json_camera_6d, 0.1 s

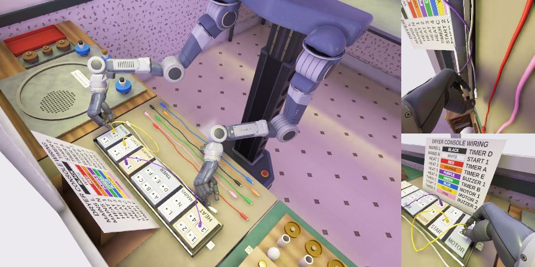R -360 -32 1055, 44 75 49, -52 66 -54, 0, tips 15 39 125, 17 55 126, 6 44 67, -10 41 60, -22 41 54. L 41 240 951, 40 92 4, 83 -38 41, 11, tips 15 -29 125, 15 -65 126, 7 -44 75, -10 -40 66, -21 -39 59. Base. Camera 920, 7 -62 -78
{"right": {"position": [-0.360, -0.032, 1.055], "rotation": [0.730, 0.014, -0.683, -0.520, 0.661, -0.541], "gripper": 0.000, "thumb": [0.015, 0.039, 0.125], "index": [0.017, 0.055, 0.126], "middle": [0.006, 0.044, 0.067], "ring": [-0.010, 0.041, 0.060], "little": [-0.022, 0.041, 0.054]}, "left": {"position": [0.041, 0.240, 0.951], "rotation": [-0.393, 0.135, 0.910, 0.828, -0.377, 0.414], "gripper": 0.011, "thumb": [0.015, -0.029, 0.125], "index": [0.015, -0.065, 0.126], "middle": [0.007, -0.044, 0.075], "ring": [-0.010, -0.040, 0.066], "little": [-0.021, -0.039, 0.059]}, "base": [0.000, 0.000, 0.000]}

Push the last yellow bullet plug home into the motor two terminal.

{"right": {"position": [-0.360, -0.030, 1.058], "rotation": [0.730, 0.015, -0.683, -0.520, 0.661, -0.541], "gripper": 0.000, "thumb": [0.016, 0.048, 0.122], "index": [0.018, 0.046, 0.124], "middle": [0.006, 0.044, 0.067], "ring": [-0.010, 0.041, 0.060], "little": [-0.021, 0.041, 0.055]}, "left": {"position": [0.041, 0.240, 0.951], "rotation": [-0.393, 0.134, 0.910, 0.828, -0.377, 0.414], "gripper": 0.011, "thumb": [0.014, -0.028, 0.124], "index": [0.015, -0.065, 0.126], "middle": [0.007, -0.044, 0.075], "ring": [-0.010, -0.040, 0.066], "little": [-0.021, -0.040, 0.059]}, "base": [0.000, 0.000, 0.000]}
